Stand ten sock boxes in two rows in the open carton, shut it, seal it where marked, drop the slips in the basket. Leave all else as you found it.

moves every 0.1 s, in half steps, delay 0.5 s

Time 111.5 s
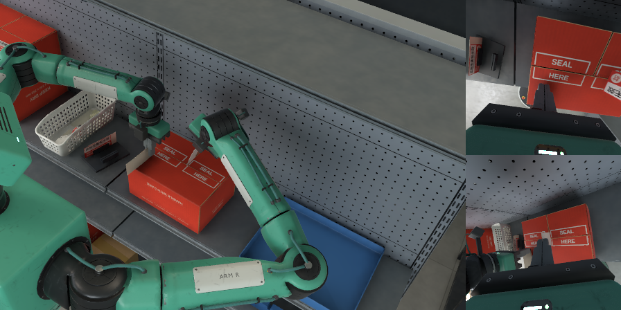C545 R501737494480581555572550452000e555722387 L464759505500600500584500445000e375707530

R493498500
hold
hold
hold
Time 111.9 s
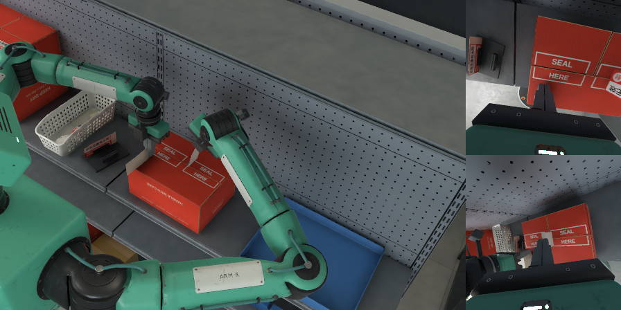C545 R501737494480581555572550452000e555722387 L464759505500600500584500446000e375707530

R498512499
R499526497 L497502498
R504538493
R513538489
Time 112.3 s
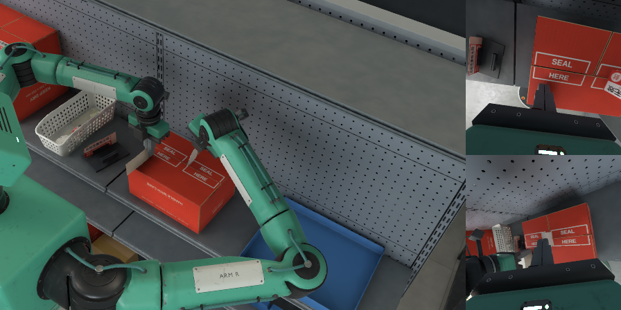C545 R500737494480581555572550452000e555722387 L464759505500600500584500446000e375707530

R522534483
R526528480
R526528480
R523528481
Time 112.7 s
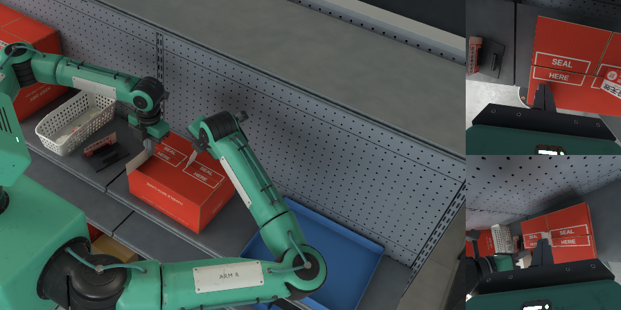C545 R501741494480581555572550452000e556724386 L464759505500600500584500446000e375707530

R522530483 L498502499
R518530485
R513528489
R507522492
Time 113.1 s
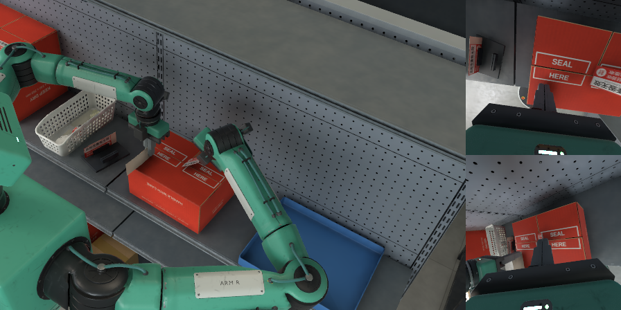C545 R506748491480581555572550452000e556727378 L464759505500600500584500446000e375708530

R506520494
R503518495
R501514498
R499508497
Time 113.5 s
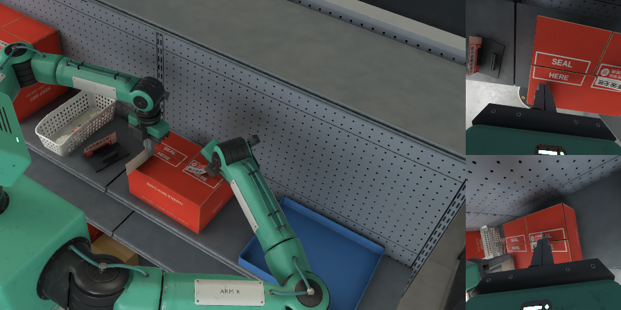C545 R510755487480581555572550452000e557730372 L464759505500600500584500446000e375708530

R499504497
hold
hold
hold
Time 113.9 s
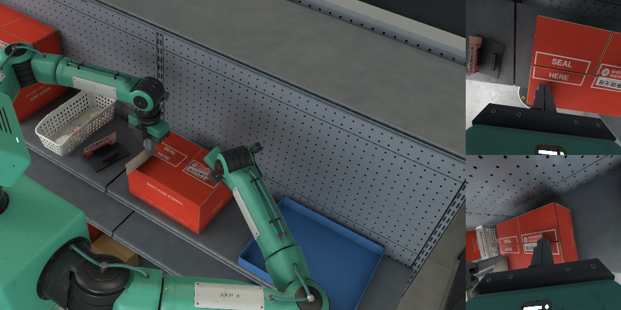C545 R512759486480581555572550452000e556731370 L464759505500600499584500446000e375708530

R498498499500500500513
hold
hold
hold
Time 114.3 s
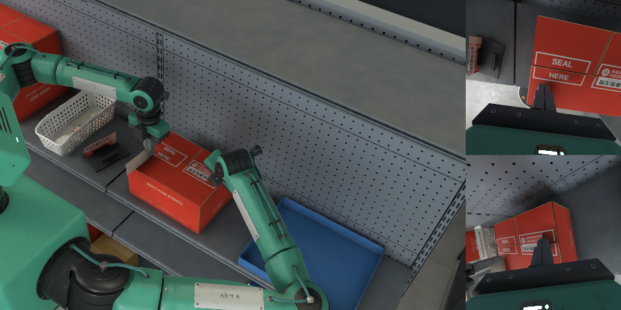C545 R512761486480581555572550452000e556731370 L464759505500600499584500446000e375708530

R498490496
R502480489
R503472483497500498500
R504470481490498494500e503476511
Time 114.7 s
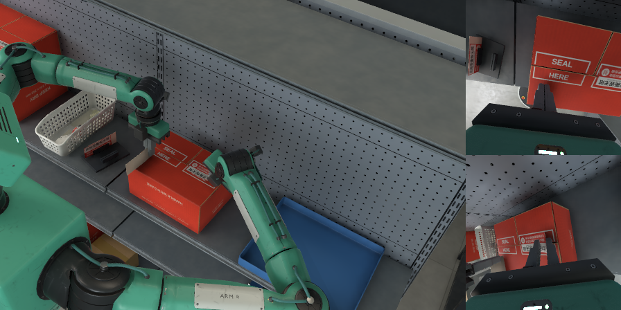C545 R512761486480581555572551452013e556731370 L464759505500600499584500445000e375708530

R502478492482496492500e502474532
R497492505474496489500
R495502513466494487500
R495504513465494484500
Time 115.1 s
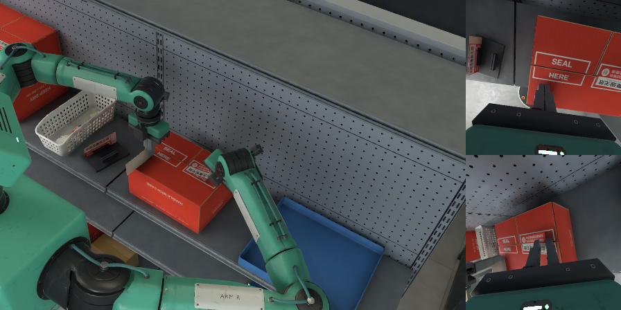C545 R512758485480581555572550452013e557730369 L464759505500600499584500445000e375708530

R496504511465494484500
R494508506465494484500
R494514503467494485487
R493518500467494485500
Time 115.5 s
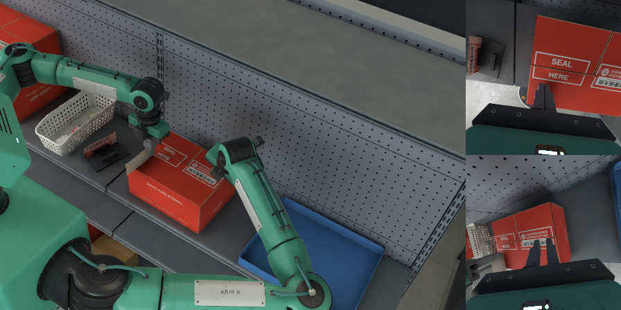C545 R513755484485591539577536447013e557725379 L464759505500600499584500446000e375708530

R493524496472494488500
R495528497483496493500
R497528498493498496500
R499520497497500498500
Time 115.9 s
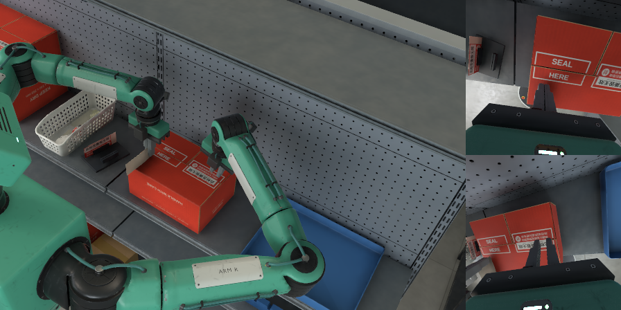C545 R513757486493598517582516444012e554721395 L464759505500600499584500445000e375708530

R498504499
R497492498
R487484506 L498502499
R468484518
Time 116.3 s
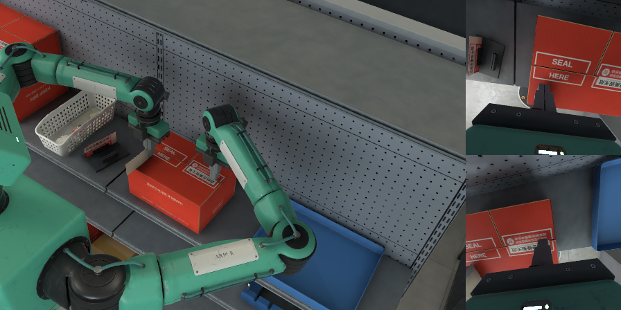C545 R512762486499600501584501446000e551722402 L464759505500600499584500445000e375708530

R463498520
R477516512
R492522502e498508503 L496498500
Re500502500 L494490499
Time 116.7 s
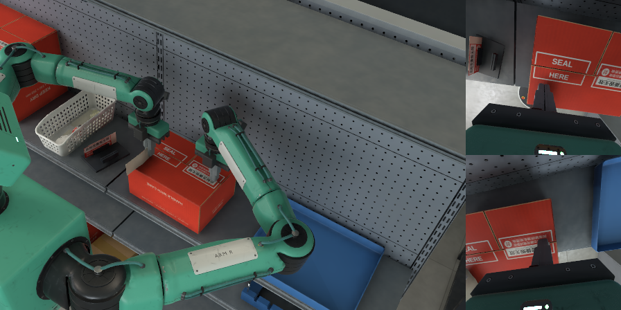C545 R512762486500600500584500446000e551721403 L464759505500600499584500445000e375708530

R498504499 L486474504
R498492499 L478456510501498498500
R481486509 L466440519
R450484531 L451428529500496500500
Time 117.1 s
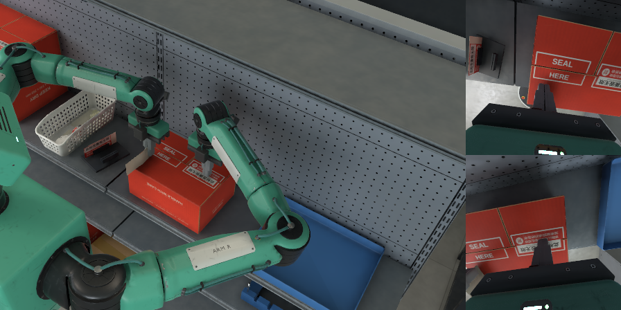C545 R506763489500600500584500446000e549722407 L464759505500600499584500446000e375708530

R440496535 L438428538500496500500
R462514522 L427438545499494502500e431470503
R488522505 L420454550501494503500
L416468553502494501500
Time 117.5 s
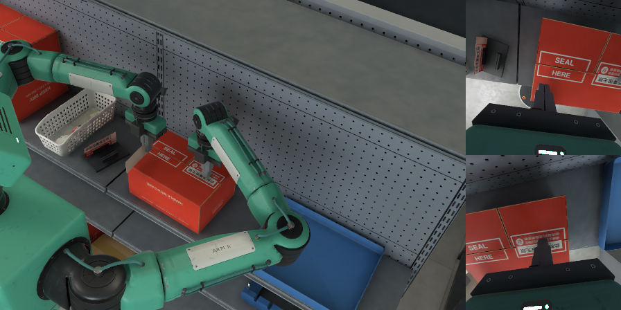C545 R506763489500600500584500446000e548721408 L461753507501600500584500446000e370704531

R502504497 L408478558500494500500
R502494497 L406484561500494500500
R502474492 L406484561499494502500
R501448482 L407482557501494503500e418504486
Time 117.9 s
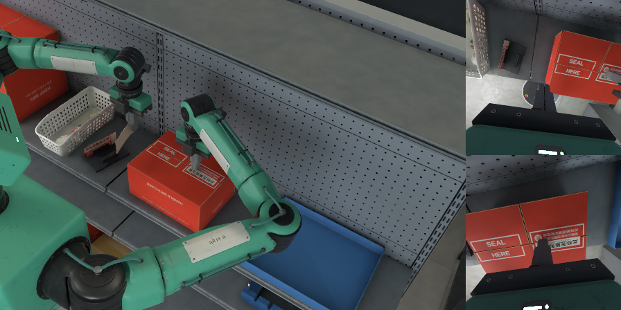C545 R497763495500600500584500446000e545722415 L448740515500600500586499449000e356698531

R500436477 L405482555502494501500e418502482
R499440474 L404482557502494501500e422504480
R499458481 L405484560500494500500e427508478
R499478490 L406484561500494500500e433508477
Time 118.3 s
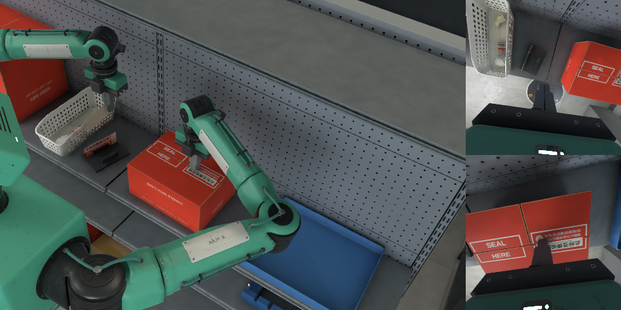C545 R498763495500600500584500446000e545721415 L429736528501600500588499453000e336700530

L412484555e443510478
L421486548502496501500e454506480
L437488537501496503500
L458490524
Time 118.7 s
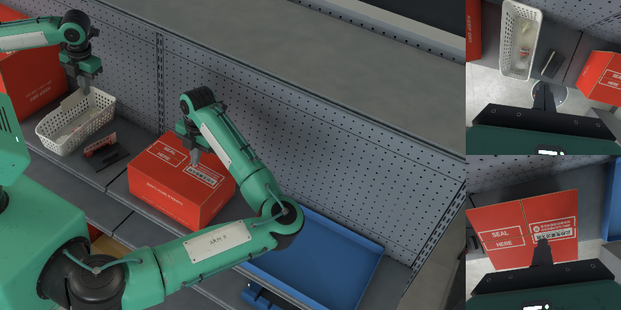C545 R498751491500600500584500446000e546716413 L409732540500600500590500456000e318701526

L477494512500498500500
R502500497
L499498497
hold
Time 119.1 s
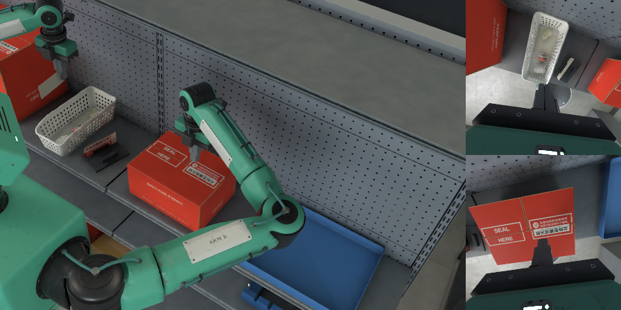C545 R497750490500600500584500446000e546715413 L390730552500600500591500460000e307702521

hold
hold
hold
R502500497
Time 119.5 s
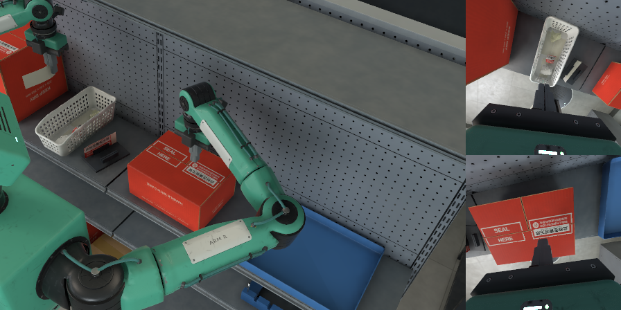C545 R497750490500600500584500446000e546716413 L387729554501600500592499460000e305703520

hold
R502498497
R502498497
hold
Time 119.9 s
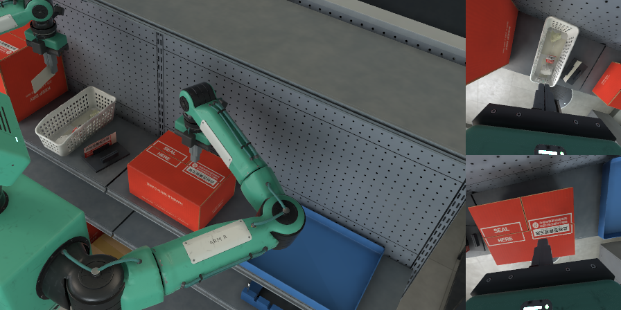C545 R498750490500600500584500446000e546716413 L387729554500600500592500460000e305703520

R500498496502498501526 L504498500
R495496493503492499500 L517506515500504500500
R488492488506482497500e502494497 L533516531502510501500
R477488484511466493500e503490495 L554532555502516501500
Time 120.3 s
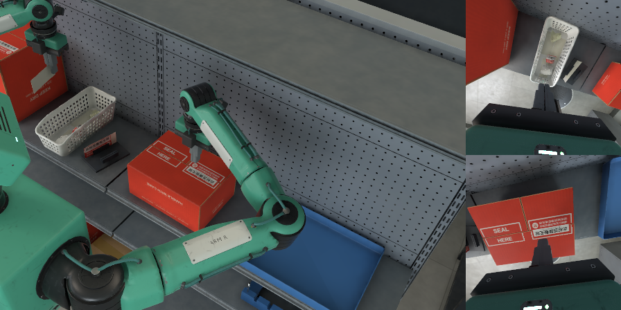C545 R498750490500600500584500446000e546716413 L387729554500600500592500460000e305703520

R467484481516450489500e504490493 L564548568500520500500
R455484478519436483500e501492498 L552574554500516500500
R443482478518428481500e496490507 L530600532500510500500
R433486479519426476500e492484514 L509620512
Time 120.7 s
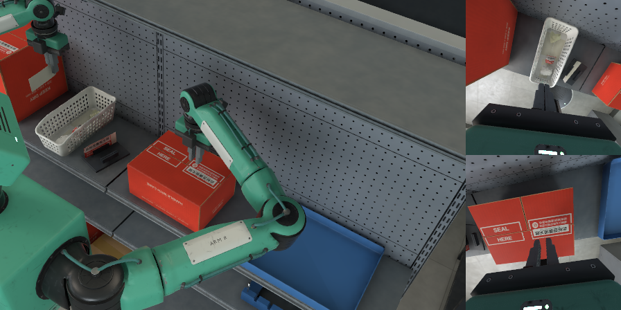C545 R497749489500600501586500449026e547715412 L389730556500600500591500459000e309703522

R427490483518426473500e486488524 L498628503
R425494489515428470500e479486536 L493620500
R422502494514430469500e471482546 L497610498
R419506499513432466500e463482555 L499588497
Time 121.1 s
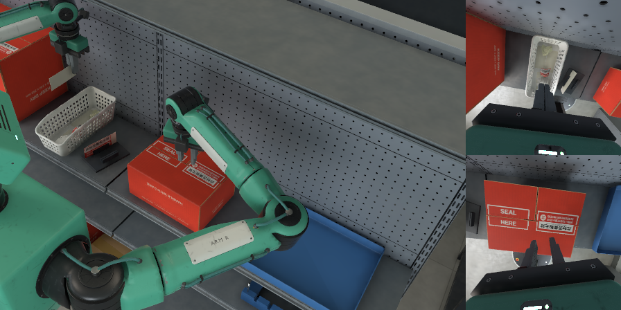C545 R490747486507599514599495485026e547713411 L401743568500600499586500448000e319706527

R415510503512430460500e455480564 L500574496501502498515
R413514507511432458500 L502560497
R412518511510434455500 L500554496
R412522516509436452500 L506544494502504501500
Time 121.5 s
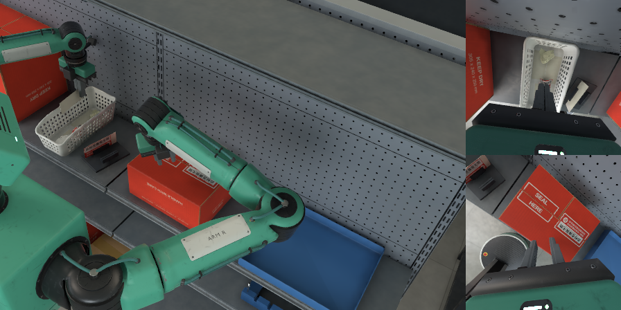C545 R475745484515594531590474535026e543709418 L400768570500600499585500448000e318716527

R413526518508440451500 L511534490502508501500
R414530524505442447500 L515524486500512500500
R416534529505444445500e392460569 L515516486500514500500
R417538535505446440500e385462565 L514512488500512500500
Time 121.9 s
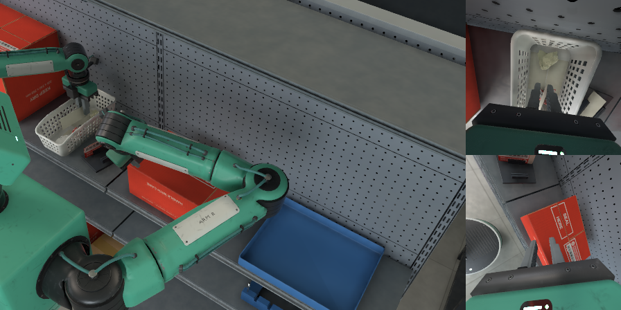C545 R457748485521586547552449569026e532704433 L401784570500600500585500447015e318721527

R420540537505448440500e379470556 L512504491500508500515
R425544542501452438500 L507500492500504500500
R430550547501454436500 L503498495
R436554553502458434500e379504536 L501488498
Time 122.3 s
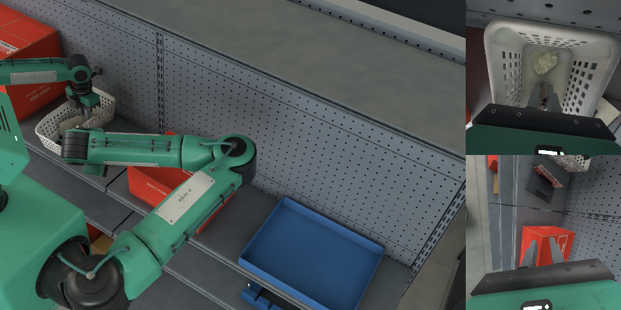C545 R439754490527574561497437578026e512697449 L403791568500600500581500442015e320724527

R442556556500460433500e400546532 L501474498
R451552552500466437500e438582526 L501446498
R463548548499472446500e461588519 L502418497
R475536534498480460500e480576511 L502386497
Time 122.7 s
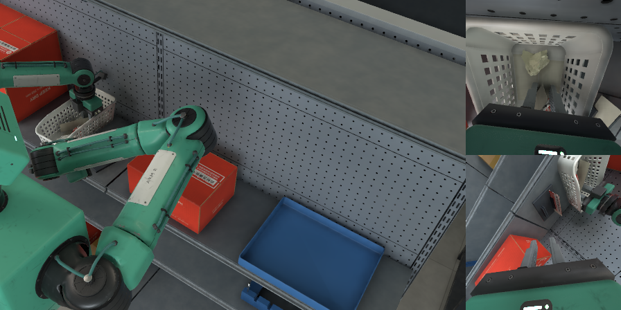C545 R423763500533559573444450566026e486691460 L404793567500600500578500438030e321724528

R486520520499488474500e493558505 L499368497
R493510508501494487500e503540502 L501354498e508444502
L499360497e512444503
L501384498
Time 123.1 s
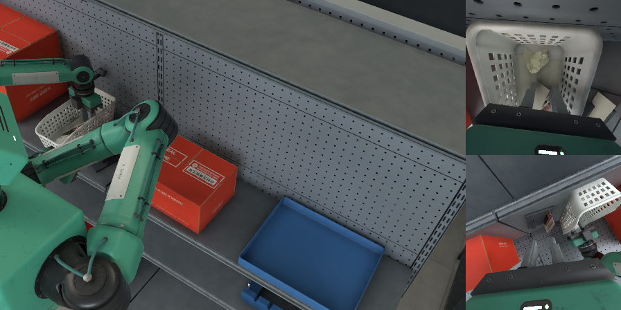C545 R411775512536543583412485546026e469704465 L404785567500600500578500438030e321721528

L499420497
L501458498
L502484497
hold
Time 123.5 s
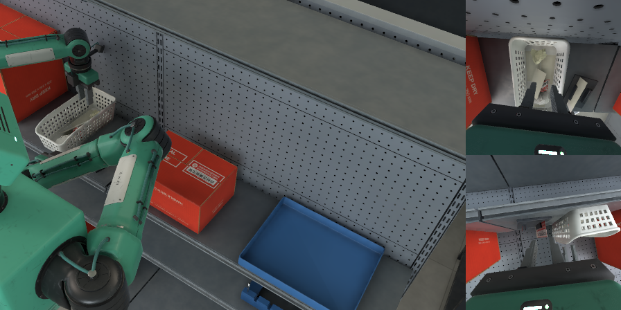C545 R408779516536537585408501539026e468712466 L404758567500600500578500438030e321710528

hold
R503504506e507512500 L510496487502496501540
R507512516e512526500 L521494475502490501540
R513522529e523542497 L542490455500482500540
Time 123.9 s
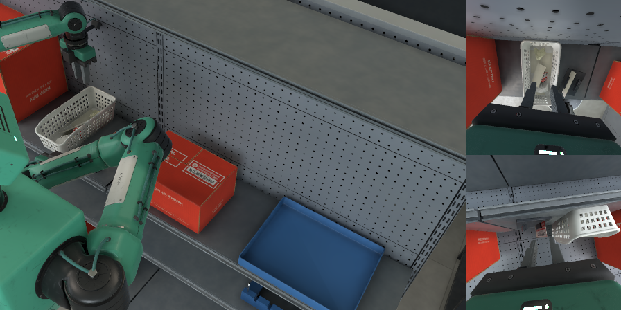C545 R408779516536537585408500539026e468712466 L404744567500600500578500438030e322706528

R516526535500498500500e524554495 L562484437500474500540
R515524534e525556494 L577482420500468500536
R513516529e523550493 L585480411500464500500
R510510522e520538493 L588480405501462498500
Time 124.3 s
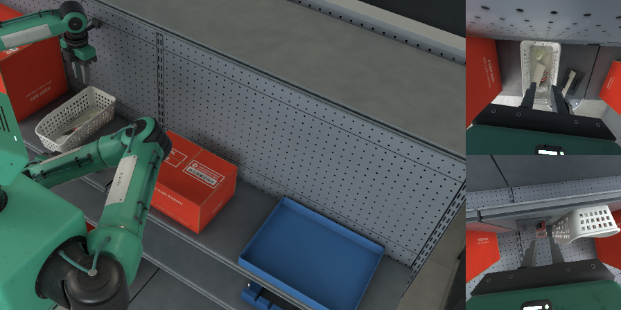C545 R408780517536538585408500539026e469714466 L405744566500600500579500439045e323706528

R507506516502500501474e510530494 L590480406501460498500
R503502506e506516497 L580482415500464500500
L569484427498470499500
L549488448498478499500
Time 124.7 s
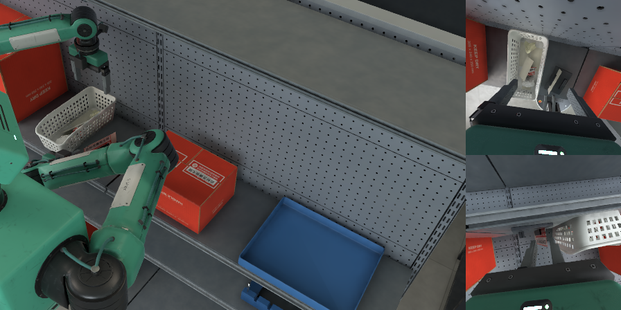C545 R411785525536538585408500539026e475725465 L419741553499600500590501456110e333703530

R501496498 L531492467500486500500e531488499
R501492498e508504498 L516496481500492500500
R499484497e512514495
R500470493500498500500e517516494 L500498496
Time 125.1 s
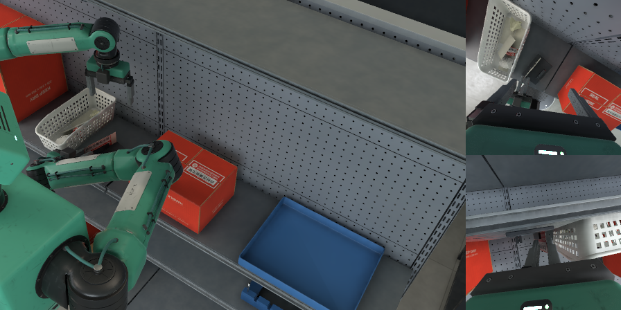C545 R412787528536538585408500539000e476729464 L436738535499600501598501481110e347700531

R500454488
R501444478500494500500
R504436465502488501500
R513432454502484501500
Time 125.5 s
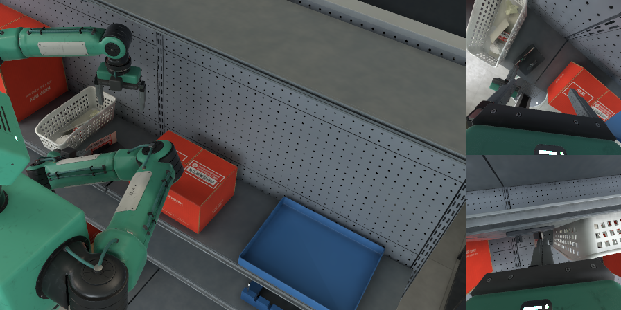C545 R412786528536538585408500538000e477730464 L442737529500600500600500490110e351698531

R527432446501484498500
R543438442501482498500
R555442442500480500500
R561442443500480500500
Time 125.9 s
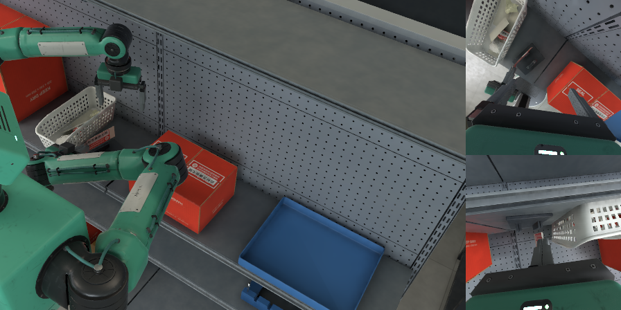C545 R412777525533538586407500535000e482726463 L442737529500600500600500490110e351698531

R560444445500482500500
R548448454502486501500
R534456466502490501500
R517468482
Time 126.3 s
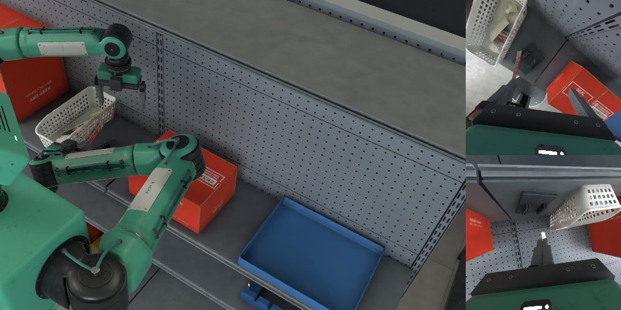C545 R418764514522538590403500523000e498715458 L442736529500600500600500490110e351698531

R507478492
hold
hold
R501498498
